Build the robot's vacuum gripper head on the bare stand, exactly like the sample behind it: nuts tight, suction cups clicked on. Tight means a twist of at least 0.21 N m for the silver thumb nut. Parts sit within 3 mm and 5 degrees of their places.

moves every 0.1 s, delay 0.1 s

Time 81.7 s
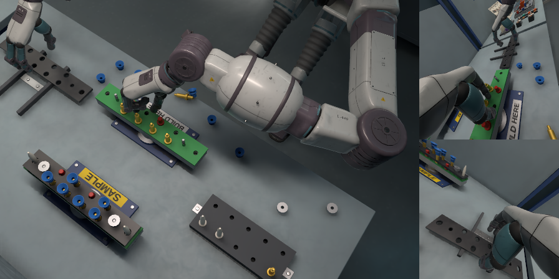C563 R380742443500600500441500419071t522512654i530604655m506604655e412728571 L460739399495600498599505509013t521465653i523419655m509446593e593710361

L500494500e500493500
L501487501
L505477504500503500500
L510475508500506499500t500503500i499497500
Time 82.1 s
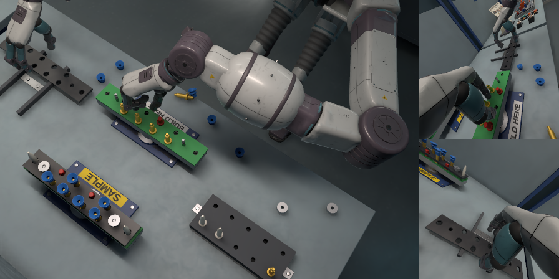C563 R380742443500600500441500419071t522512654i530604655m506604655e412728571 L460735399495600498600505509013t521465653i523419655m509446593e594708361

L516485512500511499500t500506500i499494500
L520502516500514499500
L524513519501517498500e517509498
L526516521501518498500e519510498
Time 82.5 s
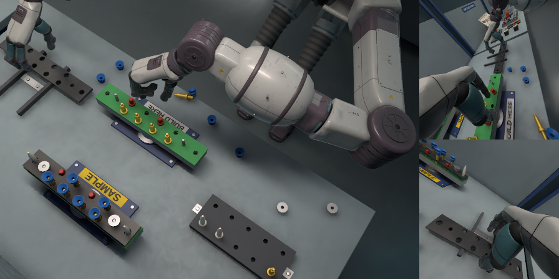C563 R380742443500600500441500419071t522512654i530604655m506604655e412728571 L468731405495600498600504492020t521470653i523414655m509445593e597707361

L527517521501518498500
L527517522501519498500
L527517522501519497500
L527517521501518497500
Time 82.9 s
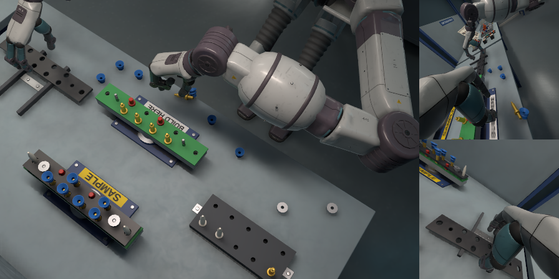C563 R380742443500600500441500419071t522512654i530604655m506604655e412728571 L479738414497600499594503466021t521471653i522413655m509445593e604711360

L526516520501517498500
L523515518501516498500e511508500
L517511514501512498500
L510507509500508498500
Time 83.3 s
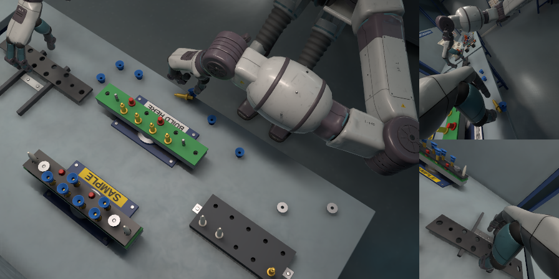C563 R380742443500600500441500419071t522512654i530604655m506604655e412728571 L489744422499600500583501445021t521471653i522413655m509445593e609716360

L504504504
hold
L500500500
hold
hold
